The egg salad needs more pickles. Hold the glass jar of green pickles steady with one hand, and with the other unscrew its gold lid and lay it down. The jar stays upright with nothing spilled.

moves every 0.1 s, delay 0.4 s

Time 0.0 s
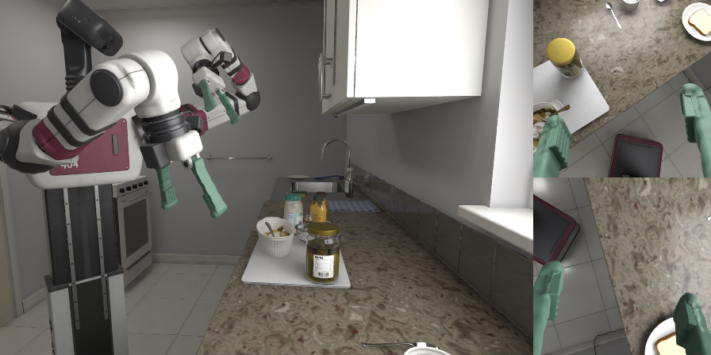C507 R474534385520594527583498445100e410507383 L478491463540581457457476413100e489473529

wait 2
L503499498500502499500
L507498494501504499500
L512497490501506498500
L517496487502509497500
L522496485502511496500
L527499483503512495500
L532501483504513493500
L538505482505513493500
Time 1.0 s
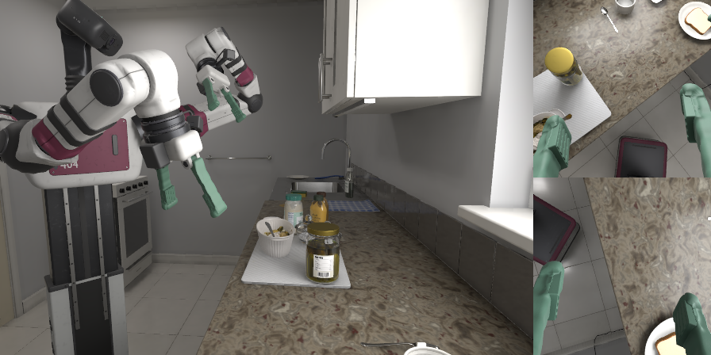C507 R474534385520594527583498445100e410507383 L481491461539580456451477416100e491475526

L543511483507513493500
L546519485509514493500
L548527489510514493500
L548534494512513494500
L546542498514514495500
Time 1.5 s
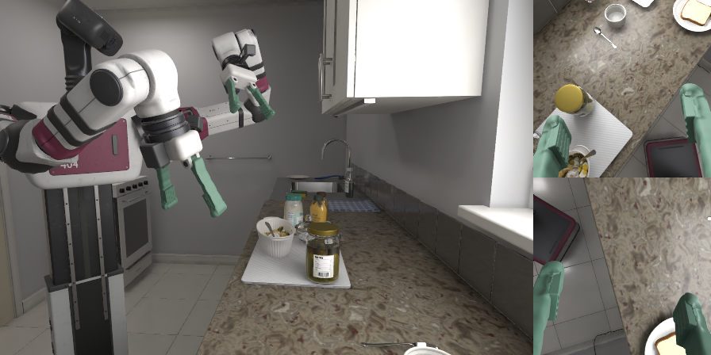C507 R474534385520594527583498445100e410507383 L500492451535581453429491430100e496483520

L543549503515514496500
L538555507516514498500
L531557511517514500500
L524558515516514501500
L517556517515513502500
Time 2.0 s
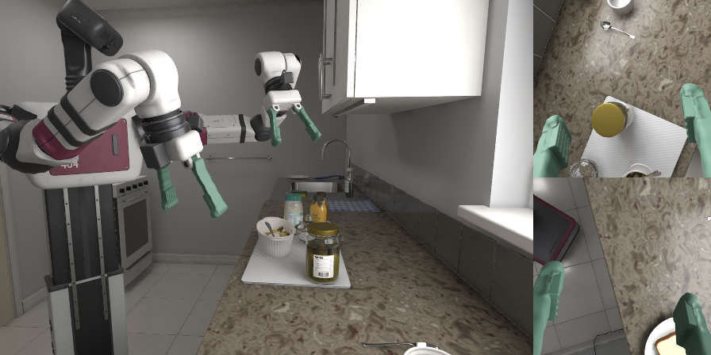C507 R474534385520594527583498445100e410507383 L526511447531588463412511453100e500498513

L511550518514512503500
L506544517512511504500
L503536515510509504500
L501527511508507503500
L499517507505505502500
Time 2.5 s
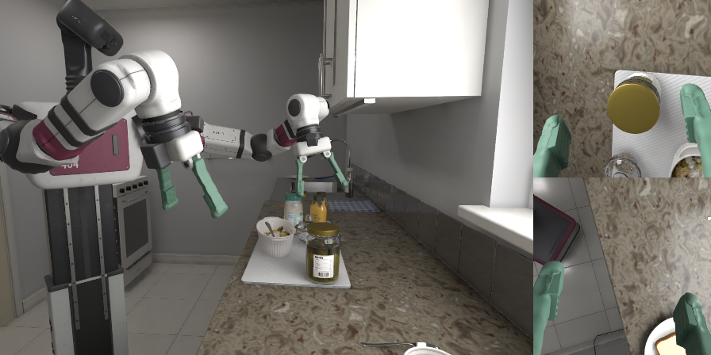C507 R474534385520594527583498445100e410507383 L540542454521596484403518483100e500514508

L499507503
hold
L500500501
hold
hold
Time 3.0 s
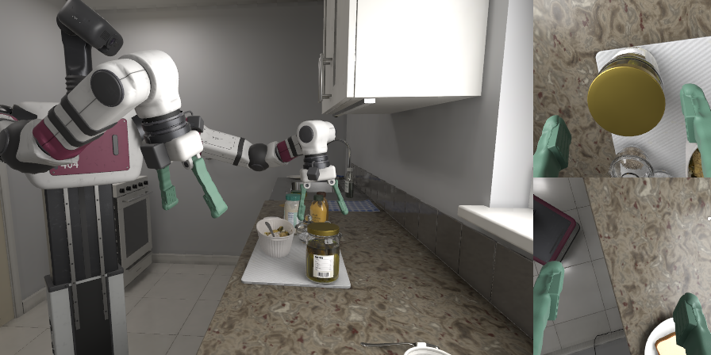C507 R474534385520594527583498445100e410507383 L541558460513599496401513500100e498521507

L501506501501500504500
L501512502503500509500
L501515502503500509500
L500516501502500507500
L500513501
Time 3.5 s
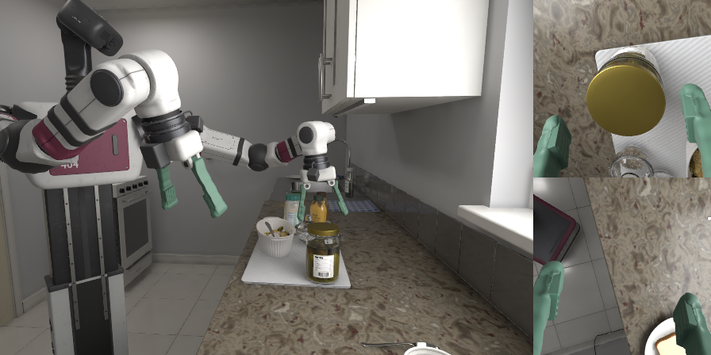C507 R474534385520594527583498445100e410507383 L541559461513599496401513500100e498521507

L500510501500500501466
L500505501500500500500
hold
hold
hold
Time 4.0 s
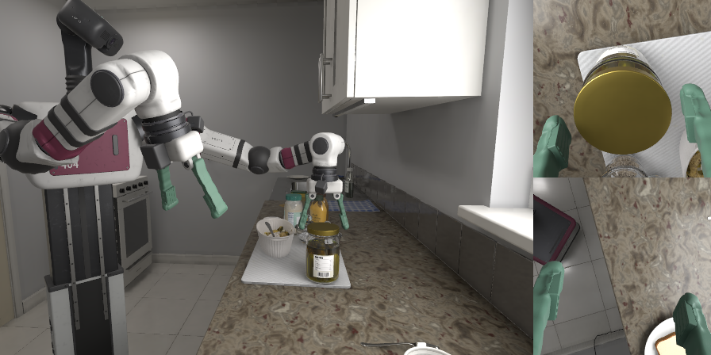C507 R474534384520594527583498445100e410507383 L542567461500600500400500500100e499523501

hold
L500500500
hold
hold
hold
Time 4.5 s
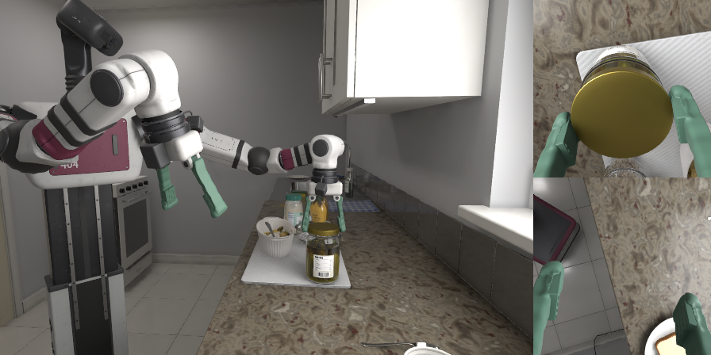C507 R474534385520594527583498445100e410507383 L542567462500600500400500500083e498523501

hold
L500497500
L500493500
L500488500
L499483500
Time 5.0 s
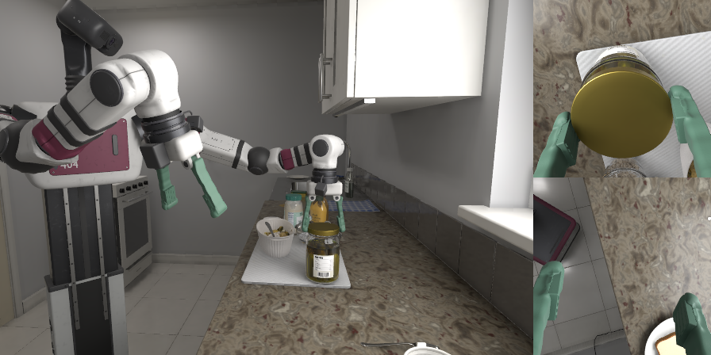C507 R474534385520594527583498445100e410507383 L542567462500600500400500500082e498523501

L498483500
L497484500
hold
hold
L499497500
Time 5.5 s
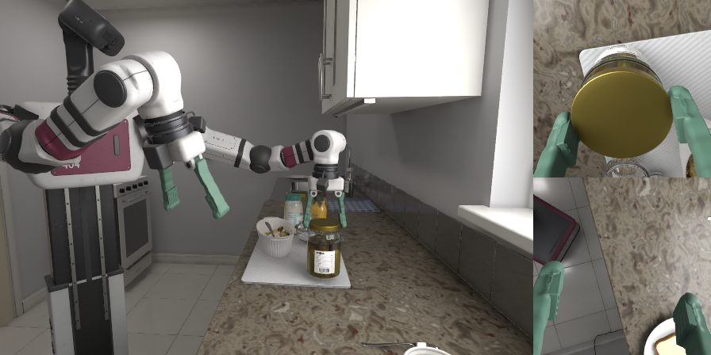C507 R475534385520594527583498445100e410507383 L543564462500600500400500500081e499522501

hold
hold
hold
L497495500
L496495500
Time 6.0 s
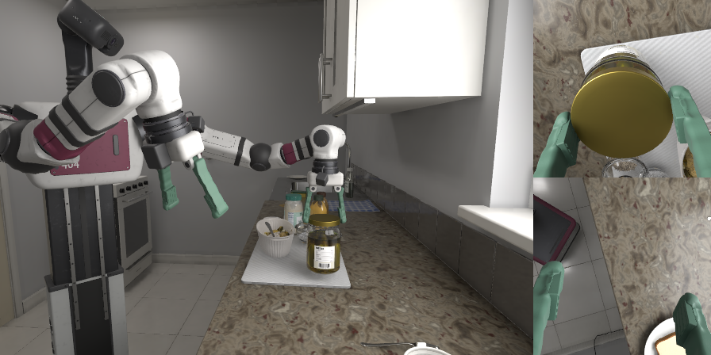C507 R475534385520594527583498445100e410507383 L542561462500600500400500500081e500520501

L496495500
hold
hold
hold
hold
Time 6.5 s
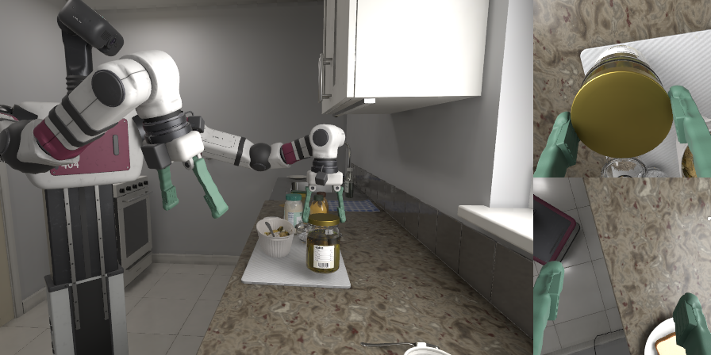C507 R475534385520594527583498445100e410507383 L542561462500600500400500500081e499520501

hold
hold
hold
hold
hold
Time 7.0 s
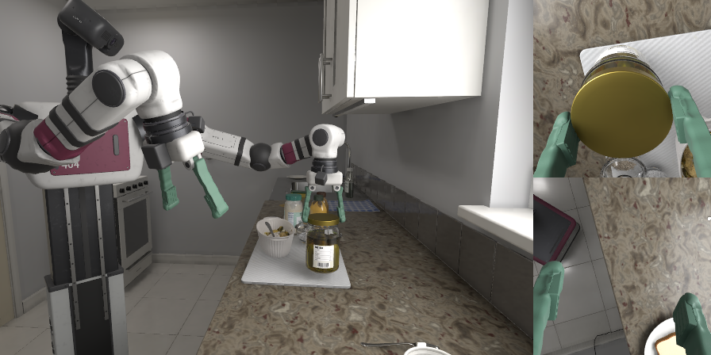C507 R475534385520594527583498445100e410507383 L542561462500600500400500500081e499520501

hold
hold
hold
hold
hold
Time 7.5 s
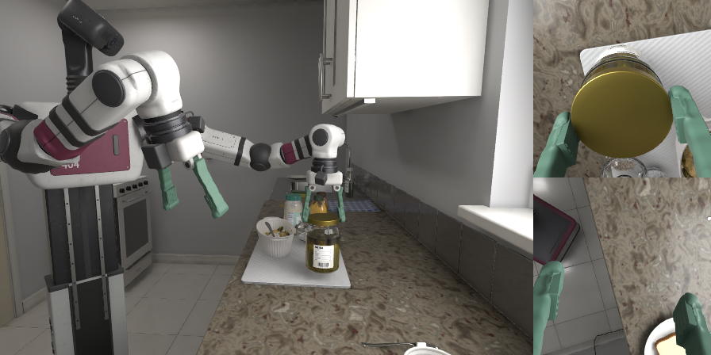C507 R475534385520594527583498445100e410507383 L542561462500600500400500500081e499520501

R499510492504516499500 L496497493500500498500
R500522483509533498500 L493497484499500497500
R499529479514542499500 L488497470498500497500
R497531479518547499500 L483497458498500497500
R496531482521548499500 L480497449498500497500
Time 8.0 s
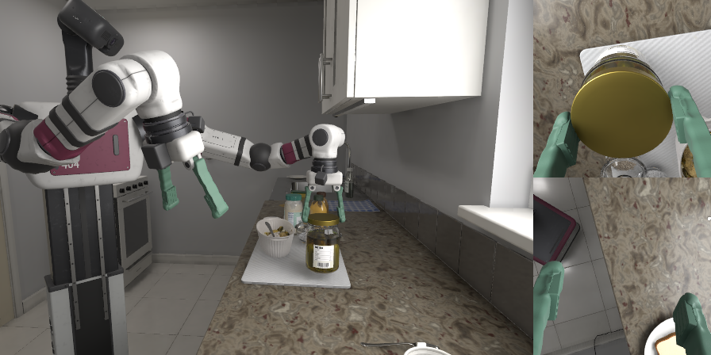C507 R475535384521594527581498442100e410507383 L542561461500600500400500500081e499520501

R496531487523547500500 L480497446498500498500
R496529493525546502500 L478497446
R496527497527545502500 L477498448498500500500
R497524500529543502500 L475498449
R498522502532542502500 L471497450498501500500
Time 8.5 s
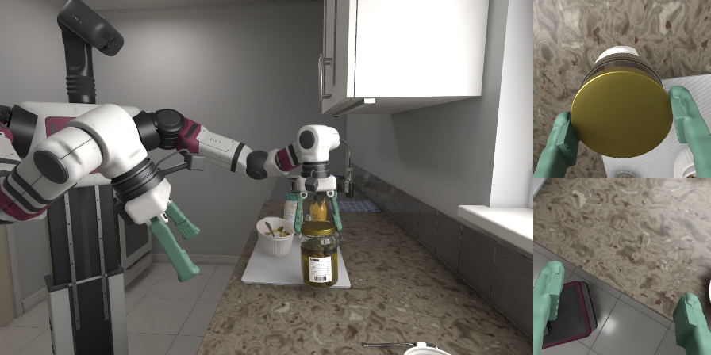C507 R475552374546585527510525404100e400527379 L534561440506600498400506499081e498525490

R499521505534540502500 L467497452498501501500
R499520508535539502500 L463497455499500501500
R500518510537537503500 L460498460501500502500
R501516511538536503500 L460499467501500503500
R503515513539534503500 L467503477502500502500
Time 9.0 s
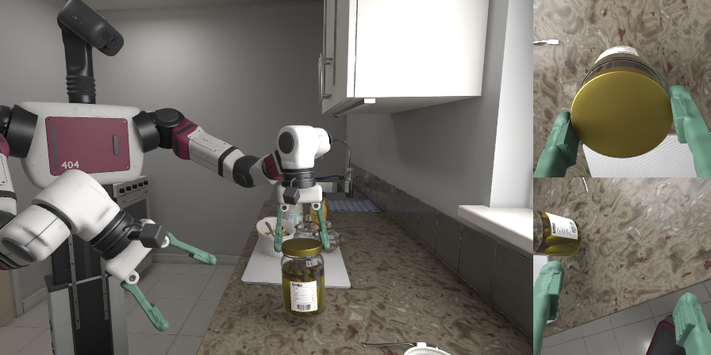C507 R474566373564572525442568455100e389545384 L521562411505600496400505500081e492527466

R505514515541532503500 L476506486502500502500
R507513516542531504500 L487507493
R509512517542530504500 L496507499
R513512518538525504500 L499506501500500500500
R518512517532520503500 L499503501
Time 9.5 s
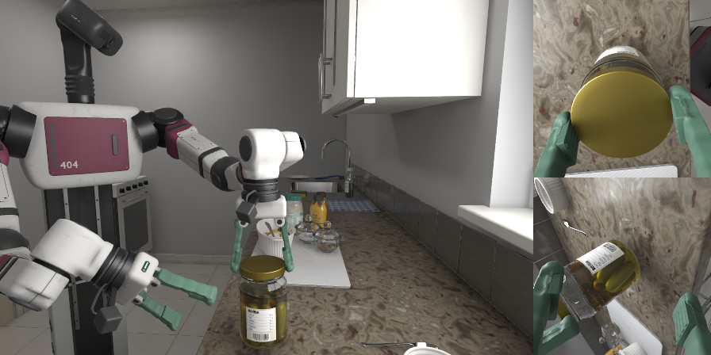C507 R475575377577560524437564543100e382556394 L502564393501600499400501500081e481527448

R526513514518511501500 L499499501
R533513512505503500500
R533511510
R528509508499500500500
R521507506
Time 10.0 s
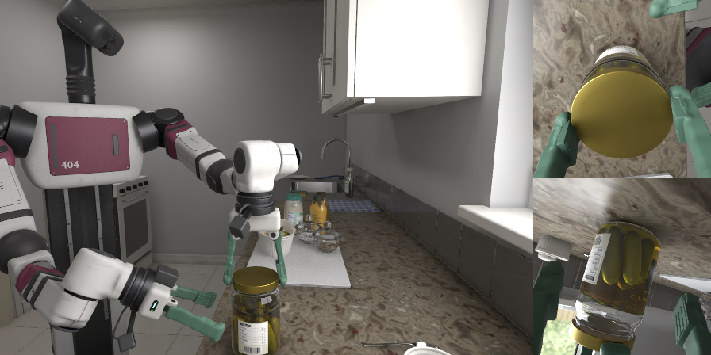C507 R484584387585547522474501597100e384560404 L499569391500600500400500500081e479528446

R514505504498500500470
R507502501
hold
hold
R499499501500500500500
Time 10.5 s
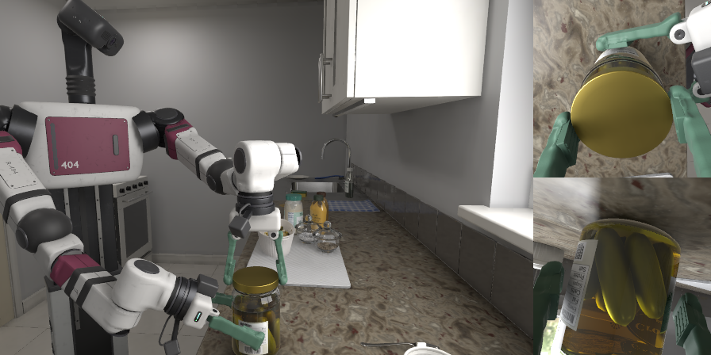C507 R499590392585547522475499597100e398548402 L499569391500600500400500500081e479528447

hold
hold
hold
hold
hold
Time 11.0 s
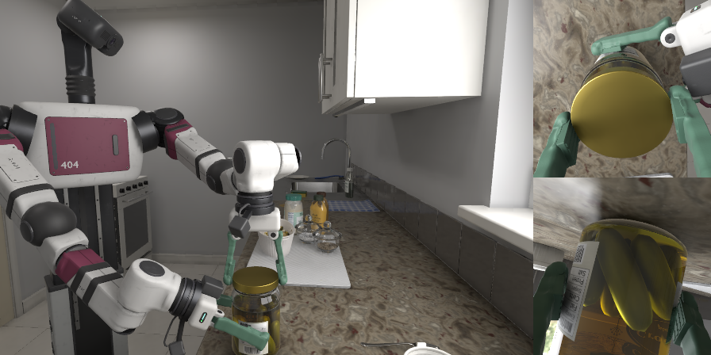C507 R501590392585547522476500597094e401545401 L499569391500600500400500500081e479528447

hold
hold
hold
hold
R498498501 L500498501
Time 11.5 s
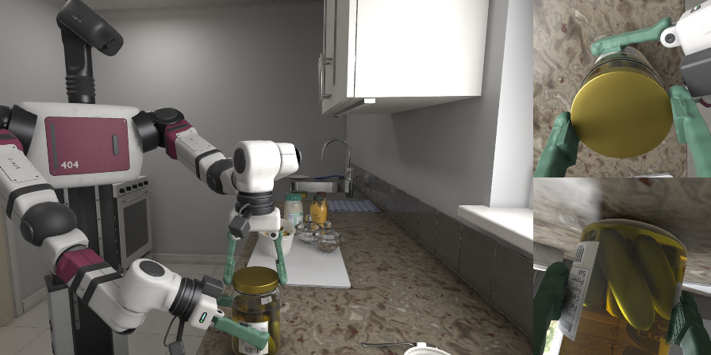C507 R501590392585547522476500597093e401545401 L499569391500600500400500500081e479528447

hold
hold
R499498501
hold
hold
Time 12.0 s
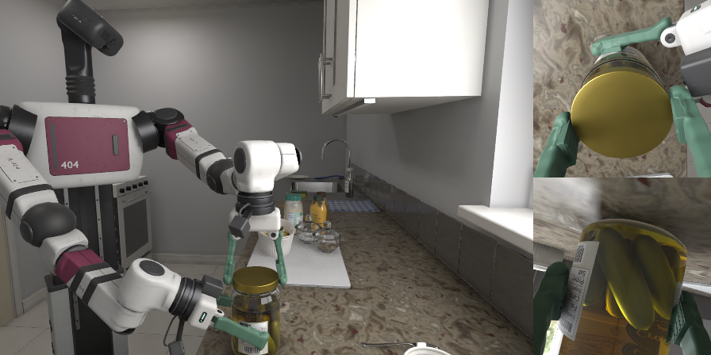C507 R501590392585547522476500597093e401545401 L499569391500600500400500500081e479528447

L500498501500495499500
L500498501500490499500
L501498500500479499500
L501498500500469499500
L500499500500460499500
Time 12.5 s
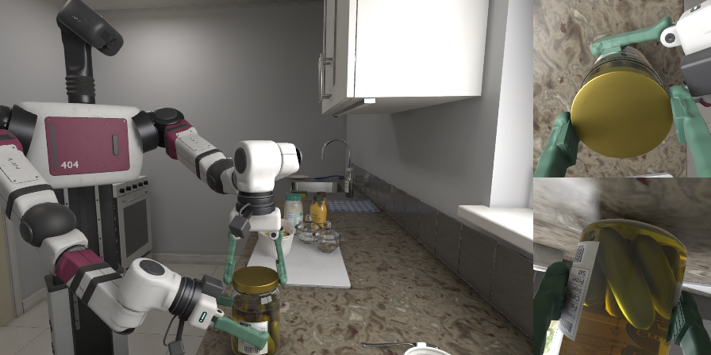C507 R500590392585548522475499597093e401545401 L499569391499600500400499500081e479528447

L499499500500453499500
L499498500500451499500
L499498500500452500500
L498498500500453500500
L498498500500454500500
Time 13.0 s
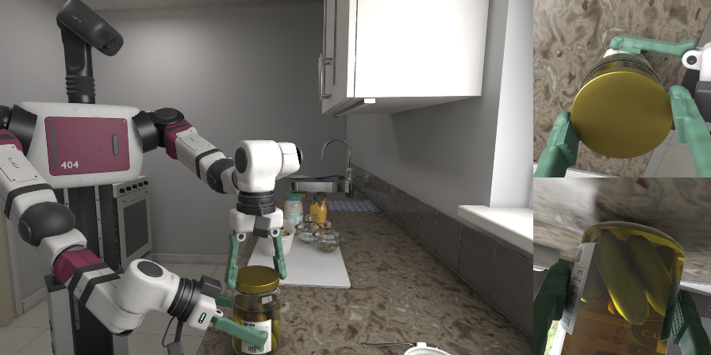C507 R500590392585548524473499596090e401544400 L500569392500600500412500452081e479528447

L498498500500454501500
L498498500500454501500
L497498500500454500500
L497498500499456500500
L498498501499467500500
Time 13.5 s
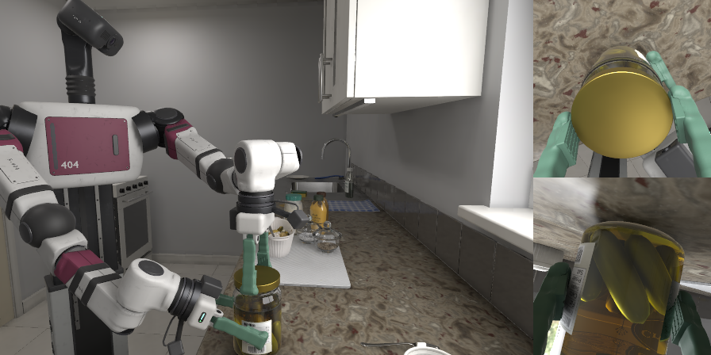C507 R500590392585547522476499597090e401545401 L500569392500600500475500403081e479528447

L498496501500480501500
L498497500501491501500
L498498500
hold
hold
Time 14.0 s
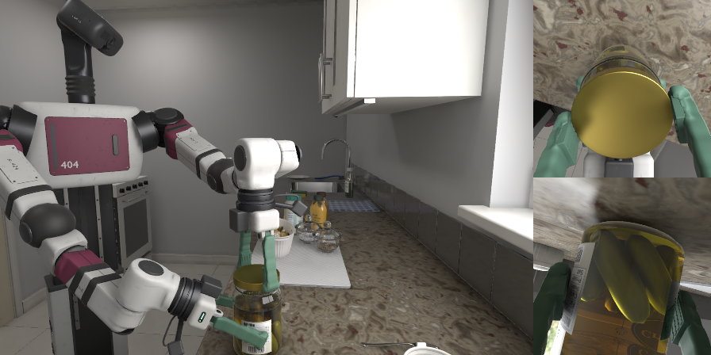C507 R500590392585547521476500597090e401545401 L500568392500600499555499416081e479528447

L499499501
hold
L499498501
L502493503
L506488506
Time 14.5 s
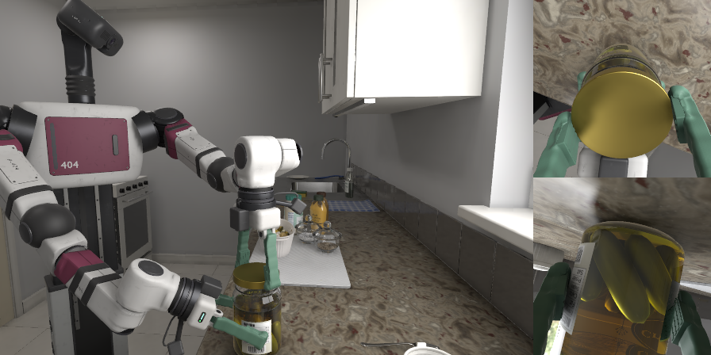C507 R500590392585547522476500597090e401545401 L500567391500600500559500419081e479527446

L514488512
L523491520
L529497528
L532504534
L529517535
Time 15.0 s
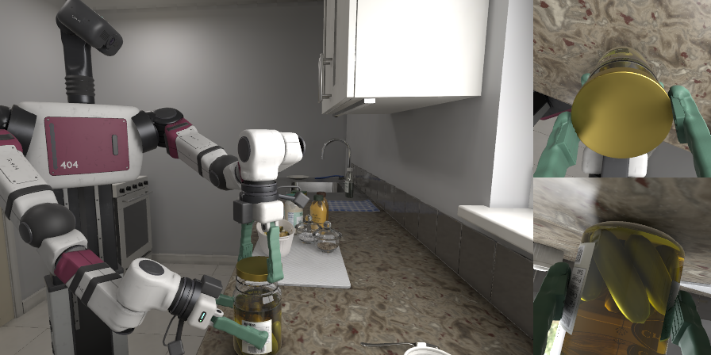C507 R500590392585547522476500597090e401545401 L501565392500600500559500419081e481526447

L523530533
L514540526
L505546517
L501546510
L499542505499499499500
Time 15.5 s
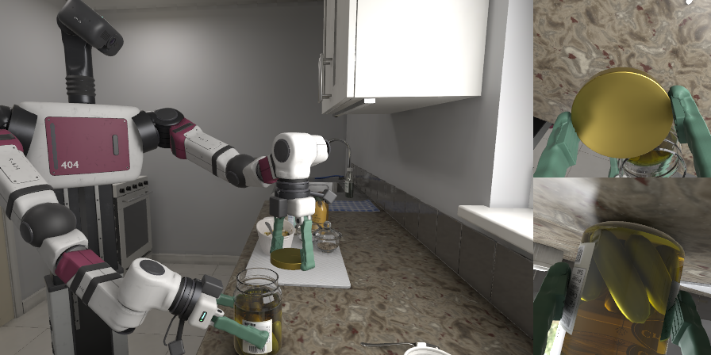C507 R501590392585548522475500597090e401545401 L518568409499600500559501419081e489526459

L498535502
L498528501
L499520500
L499515500500500499518
L499508500
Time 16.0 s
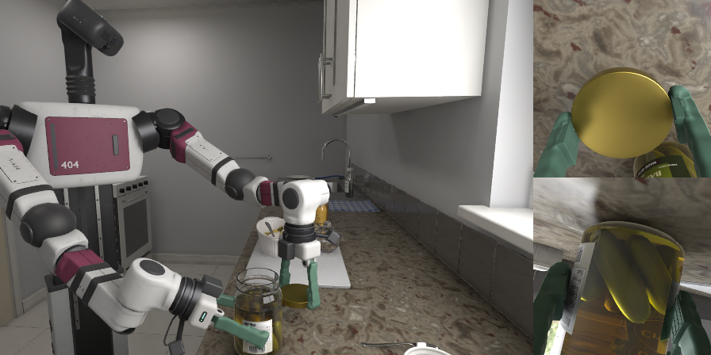C507 R501590392585547522475500597090e401545402 L521590416499600500559501419081e487536466

hold
hold
hold
hold
hold
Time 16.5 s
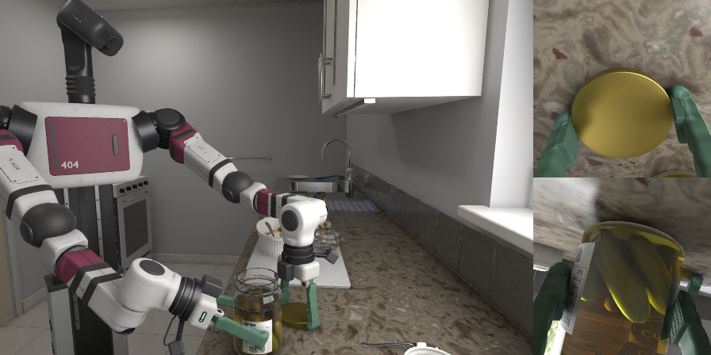C507 R500590392585547522475500597090e401545401 L521602416500600500559500419083e485538465

hold
L499486501
L499472500
L499460499
L499451498
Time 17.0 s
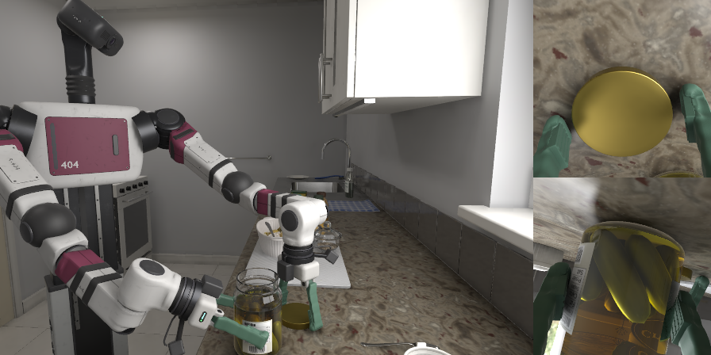C507 R500590392585547522475500597090e401545401 L521602416500600500559500419099e485538465

L498446493
L495446488
L488452479
L480461471
L473476467
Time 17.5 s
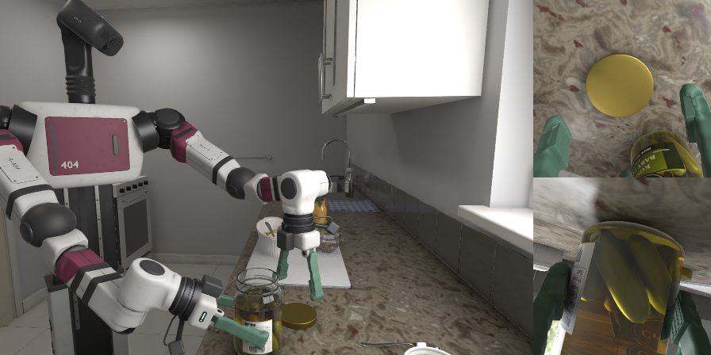C507 R500590392585547522476500597090e401545401 L521585416501600500559499419099e488535466

L470490469
L470501474
L474508479
L480513485
L486515491
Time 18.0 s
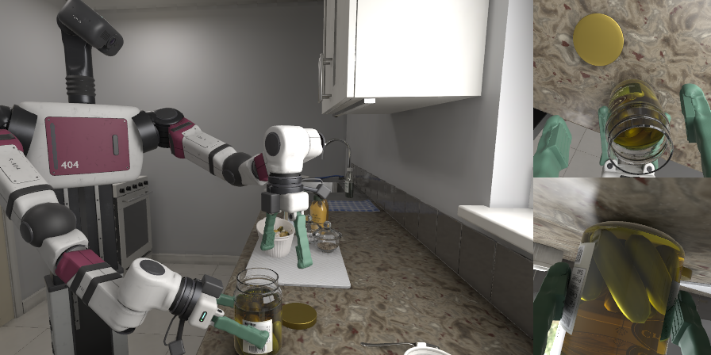C507 R500590392585547522475500597090e401545402 L511562401500600500559500420099e487525455

L492514496
L496511499500501500460
L498506501500500500460
L499501501499500500460
hold
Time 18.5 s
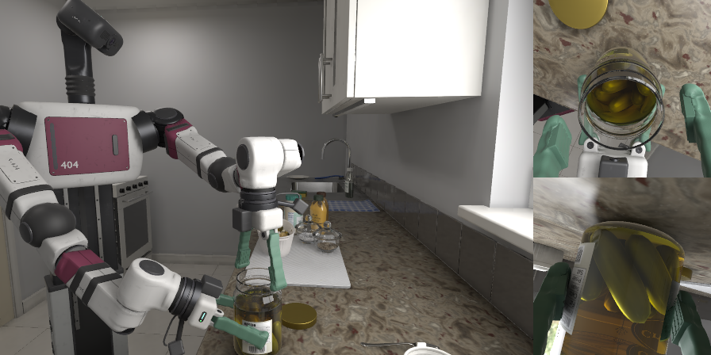C507 R500590392585547522475500597090e401545401 L500569392500600500559500419099e480527447

L499499501500500500500
L499499501500500500462
L499499501500500500500
hold
hold
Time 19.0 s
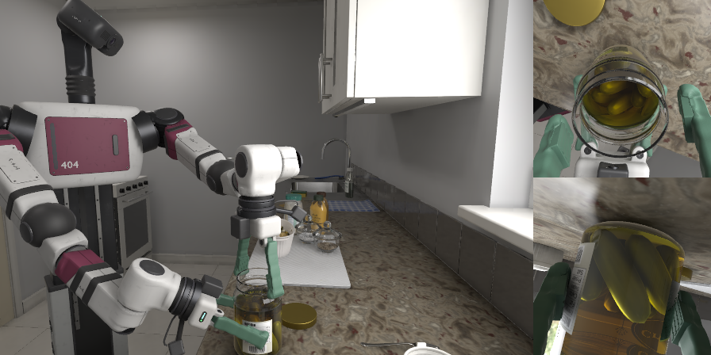C507 R500590392585547522476500597090e401545401 L500571391500600500559500419092e479529447

hold
hold
hold
hold
hold
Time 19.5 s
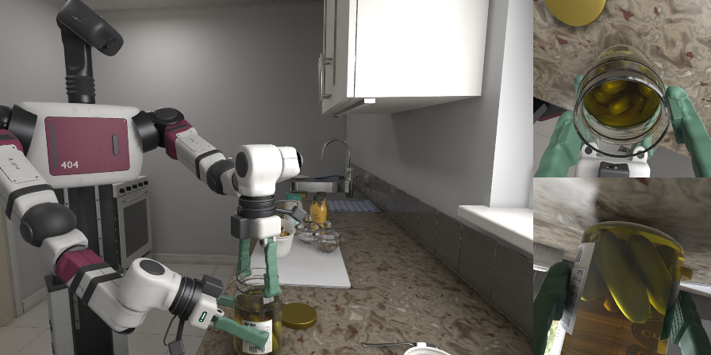C507 R500590392585548522476500597090e401545401 L500571392500600500559500419076e479529447

R499498501500500499510
hold
hold
hold
hold
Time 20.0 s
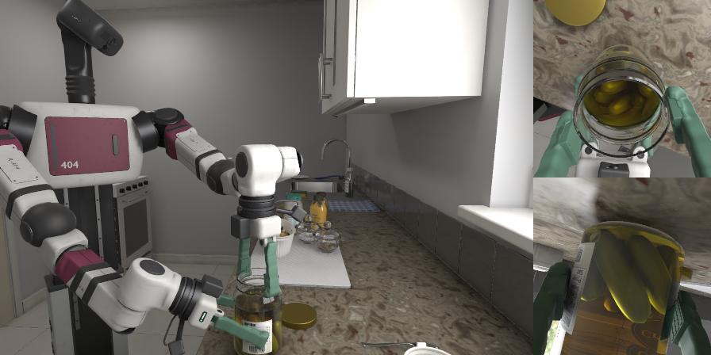C507 R500590392585548522476500597090e401545401 L500571392500600500559500419076e479529447

hold
R494499498 L500497500
R483495496 L500493500
R473491493 L500488501
R465489490 L500482501499500499500
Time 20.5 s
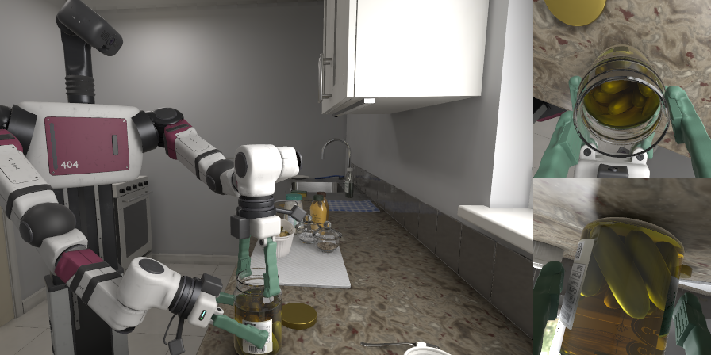C507 R500589392586547522475500597100e401545402 L500571392500600500559500419076e479529447

R462487489 L504482506498500498500
R462485490 L511484512497501497500
R465486491 L520490520497501497500
R470488491 L527494528498501498500
R477490493 L530497534499502498500
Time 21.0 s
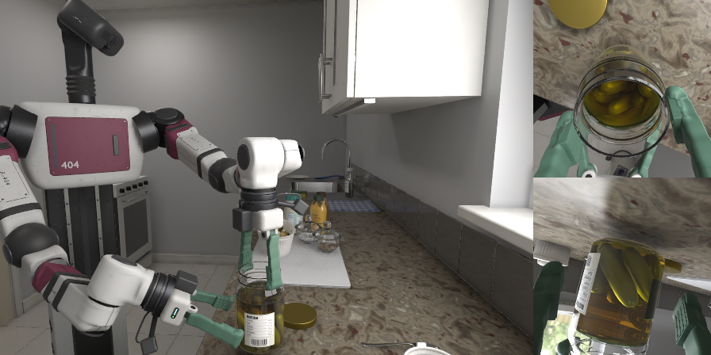C507 R488586388586547521476500597100e389556404 L501567392500600499559499419076e480527447

R483492495 L529497537
R488494497 L527496539500501498500
L525495540501502498500
L523495541
L522496543501501499500
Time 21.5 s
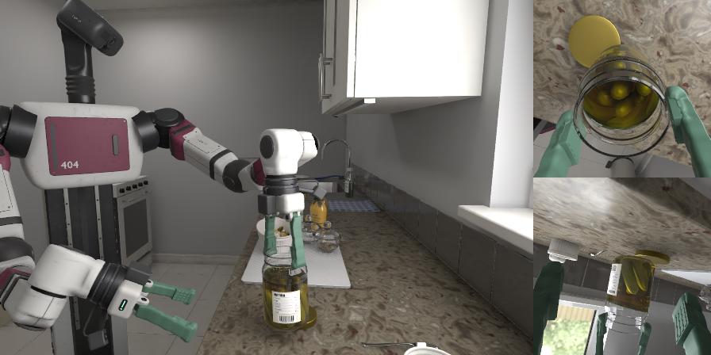C507 R472579383586547521476500597100e376563404 L514564406504600495557493418076e487529458

L521497544501502499500
L519496544
L517495544502501499500
L516495545502502500500
L515496543502502501500
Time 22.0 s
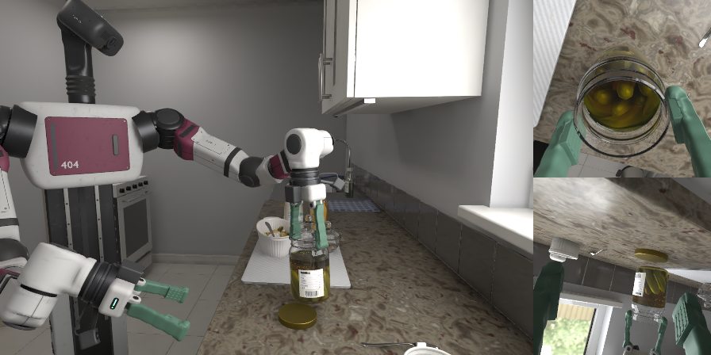C507 R470579382586547522476500597100e374564403 L529564429506600496554493416076e495529477

L513497539503501501500
L510500532502500502500
L507504523502500503500
L503506513
L500507505501500501500
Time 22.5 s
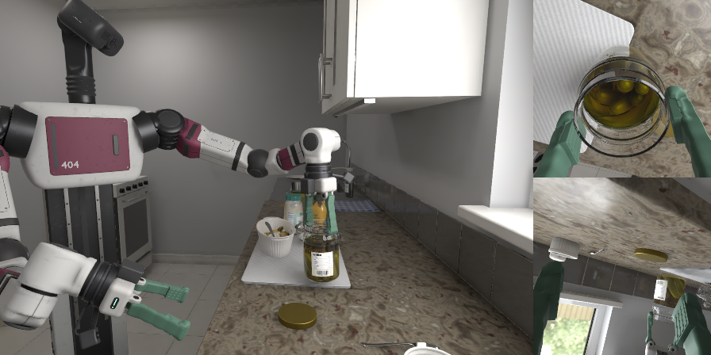C507 R470578382586547522475500597100e374564403 L539563453504600498551496414076e498525496

L499506501
L498503500
L498501500
hold
hold
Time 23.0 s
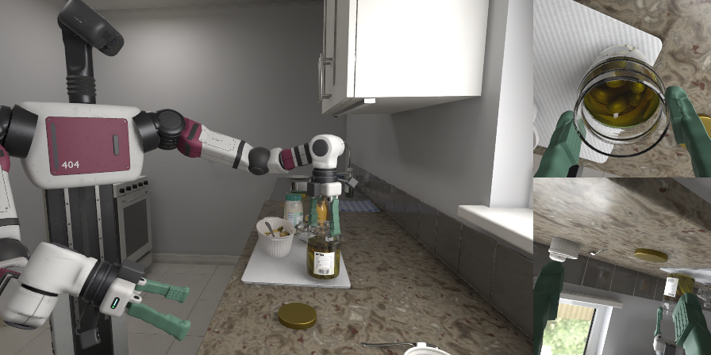C507 R470579382586547522476500597100e374564403 L542568462500600500551500414076e498523501

hold
L499498499
hold
R499499499
R499500498
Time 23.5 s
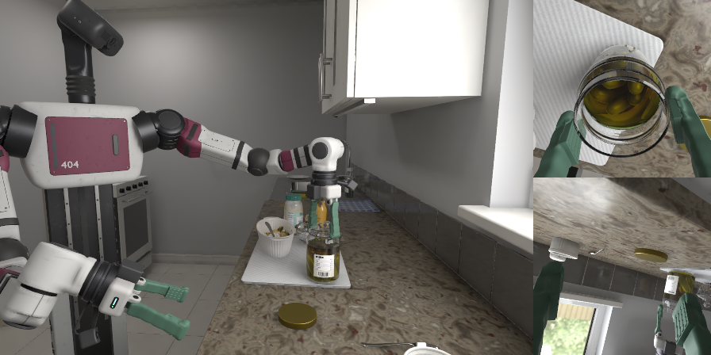C507 R470578382586547522476500597100e374564403 L542569462500600500551500414076e498524501

hold
hold
hold
L499497500
hold
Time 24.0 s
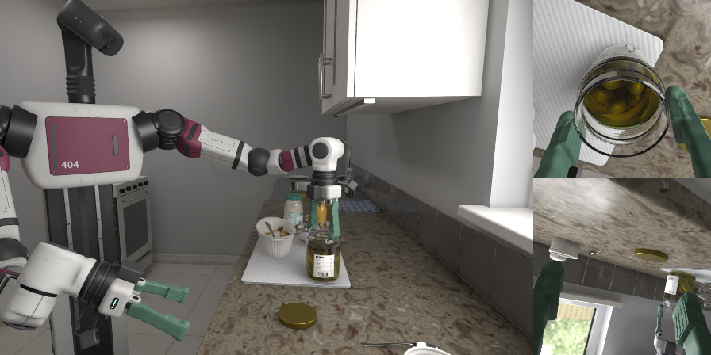C507 R470579382586547522475500597100e374564403 L542569462500600501551500414076e498524501

hold
hold
hold
hold
hold
